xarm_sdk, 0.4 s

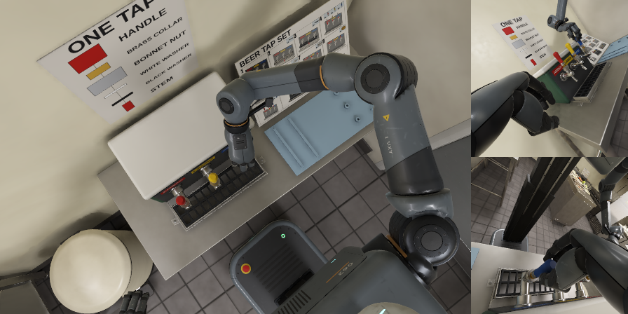R 458 -113 1057, 1 0 -100, -85 53 -1, 20, tips 17 27 124, 25 64 125, 6 63 125, -13 40 66. L 331 372 976, 37 -39 -84, -61 59 -54, 22, tips 17 -27 123, 25 -66 124, 6 -66 125, -14 -66 121. Base. Camera 316 44 2107, 15 -13 -98, -65 -76 0
right.set_servo_cartesian([458.0, -113.5, 1056.7, -179.5, 0.5, -122.2])
right.set_gripper_position(179)
right.move_thumb(17.0, 26.9, 123.6)
right.move_index(25.1, 64.3, 124.9)
right.move_middle(5.6, 63.0, 124.7)
right.move_ring(-13.1, 40.2, 66.4)
left.set_servo_cartesian([330.9, 371.9, 975.7, -147.6, -1.0, -134.8])
left.set_gripper_position(195)
left.move_thumb(16.5, -27.4, 123.2)
left.move_index(25.2, -65.9, 124.5)
left.move_middle(5.6, -65.8, 124.9)
left.move_ring(-14.3, -66.2, 121.0)
base.move(0.0, 0.0, 0.0)

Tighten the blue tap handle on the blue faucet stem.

right.set_servo_cartesian([457.1, -114.4, 1056.6, -179.8, 0.1, -152.8])
right.set_gripper_position(13)
right.move_thumb(18.0, 40.0, 120.2)
right.move_index(25.0, 57.8, 122.6)
right.move_middle(5.6, 57.5, 122.6)
right.move_ring(-13.2, 40.3, 61.2)
left.set_servo_cartesian([330.3, 370.5, 976.2, -147.6, -0.9, -134.8])
left.set_gripper_position(196)
left.move_thumb(16.8, -26.8, 122.9)
left.move_index(24.8, -66.0, 124.4)
left.move_middle(5.6, -65.6, 124.7)
left.move_ring(-14.0, -65.9, 121.0)
